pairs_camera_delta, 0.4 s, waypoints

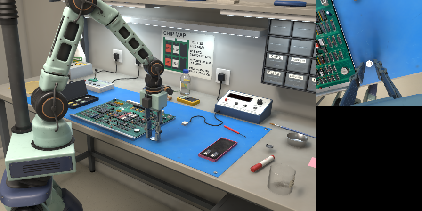R -21 115 1369, -1 93 36, 79 23 -56, 33. Base. Camera 617, 1 -94 -35

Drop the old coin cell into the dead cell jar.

position x=+0 y=+4 z=+1 rotation rx=-0.1 ry=+0.0 rz=+0.0 | base forward=+0 left=+0 turn_left=+0.0
